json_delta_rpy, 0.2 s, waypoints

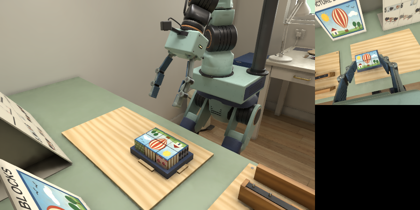R 456 97 194, 53 -1 -85, -1 -100 1, 80. Base. Camera 860 475 453, -62 -64 -46, -71 71 -2

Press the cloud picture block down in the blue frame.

{"done": true}
